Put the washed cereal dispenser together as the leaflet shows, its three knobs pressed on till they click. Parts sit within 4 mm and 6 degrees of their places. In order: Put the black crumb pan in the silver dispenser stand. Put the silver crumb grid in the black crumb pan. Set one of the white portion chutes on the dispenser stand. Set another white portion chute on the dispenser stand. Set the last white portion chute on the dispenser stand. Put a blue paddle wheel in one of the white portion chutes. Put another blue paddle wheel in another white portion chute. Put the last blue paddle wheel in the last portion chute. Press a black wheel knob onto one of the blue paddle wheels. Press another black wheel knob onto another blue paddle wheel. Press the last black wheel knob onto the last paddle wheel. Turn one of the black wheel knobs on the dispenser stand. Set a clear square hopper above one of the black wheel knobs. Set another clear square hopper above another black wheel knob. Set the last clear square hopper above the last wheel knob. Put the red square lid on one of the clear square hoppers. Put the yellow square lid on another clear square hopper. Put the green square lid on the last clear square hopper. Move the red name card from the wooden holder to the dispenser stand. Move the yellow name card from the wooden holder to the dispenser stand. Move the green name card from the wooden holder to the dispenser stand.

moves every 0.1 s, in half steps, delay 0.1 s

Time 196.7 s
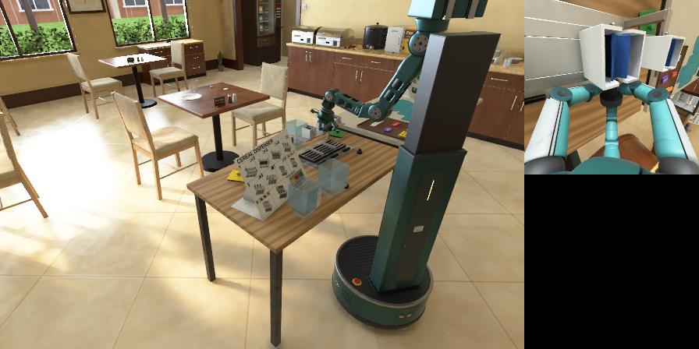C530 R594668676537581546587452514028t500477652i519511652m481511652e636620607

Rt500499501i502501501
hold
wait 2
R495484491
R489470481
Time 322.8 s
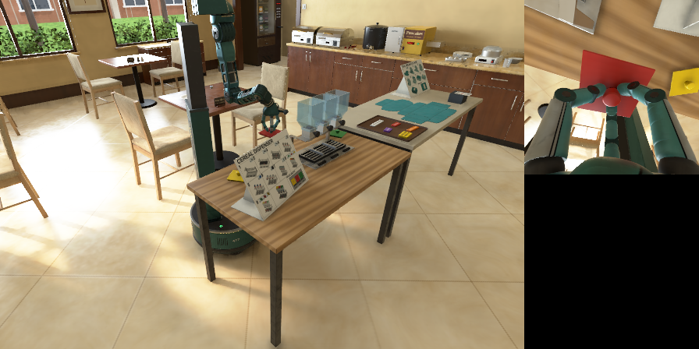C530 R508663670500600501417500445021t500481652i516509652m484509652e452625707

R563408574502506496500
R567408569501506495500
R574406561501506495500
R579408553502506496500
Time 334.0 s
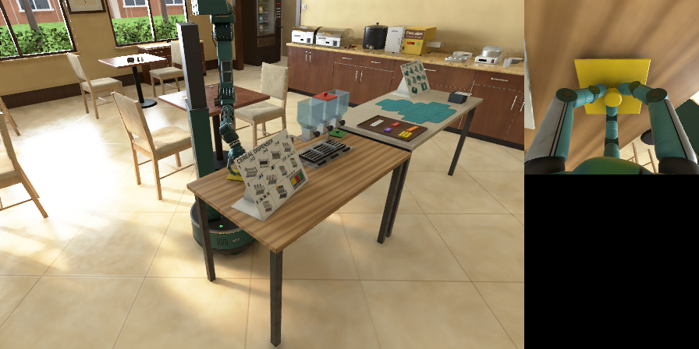C530 R461705614500600500430500571022t500482652i517510652m483510652e445621687

R524420509500492500500i482489490m520488489
R540404516500486500500t500518491i479488488m522487487
R555394521499482498500t500520489i477486485m524486484
R564392525501480497500t500521489i476486484m525485483
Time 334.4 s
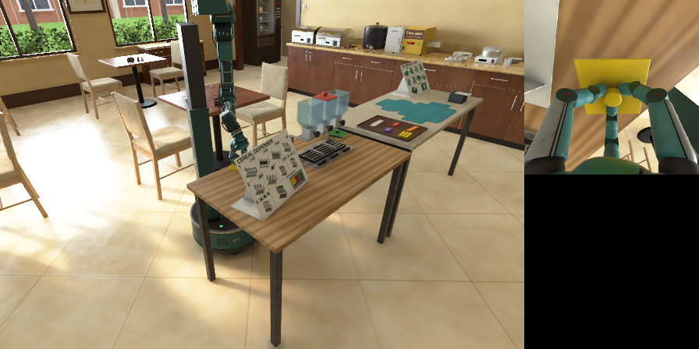C530 R466688616500600500426501567021t500482652i517510652m483510652e446623693

R568392527502478499500
R569394526502476499500t500520489m525485484
R570396528501476497500
R574396530501478497500
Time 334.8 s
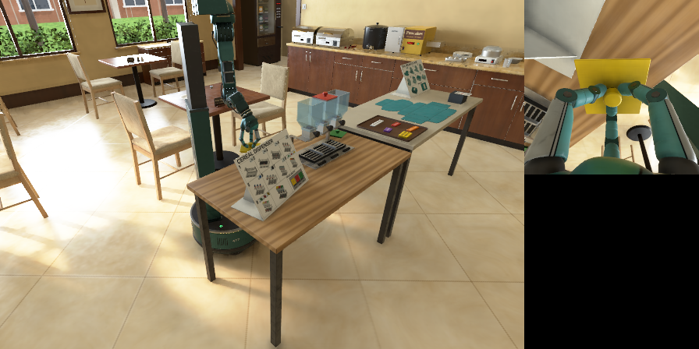C530 R480665622501600499416502554021t500482652i517510651m483510652e449623694

R577398531503478498500
R580400531503476498500
R581402533502476499500
R584408538502478499500
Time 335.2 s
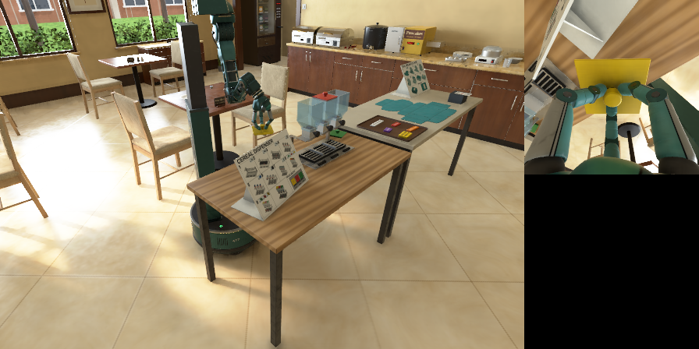C530 R497642629503600500408503539021t500482652i517510651m483510652e456620687

R589414542502478499500
R594422548502476499500
R597432553503474501500
R601444559501474502500
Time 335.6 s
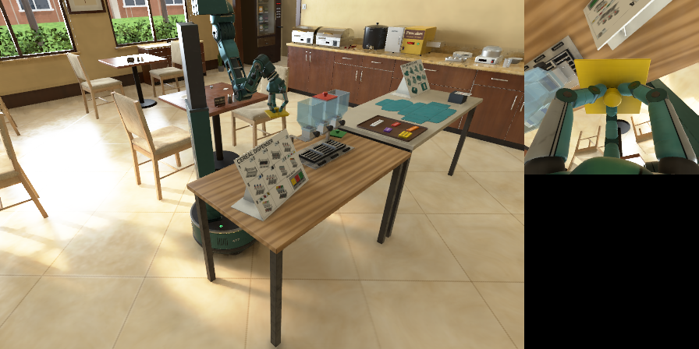C530 R516623638503600500402503522021t500482652i517510651m483510652e470613679

R604454564501474502500
R605462565500472500500
R606466567498470501500
R602476565498470501500
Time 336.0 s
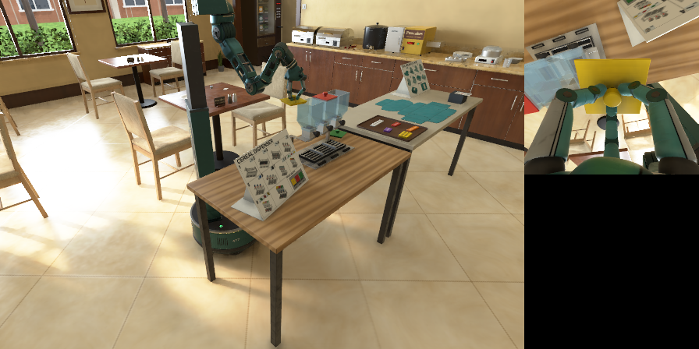C530 R539613651501600501400501501021t500482652i517510651m483510652e487604679

R593486558500470500500
R570504542499478498500
R544520527499486498500
R519528512499492498500
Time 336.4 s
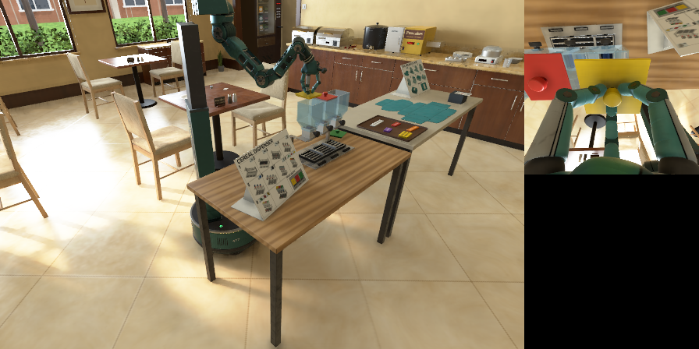C530 R559610664499600500402499480021t500482652i517510651m483510652e500597684

R504528502
R499520498
hold
R500502500
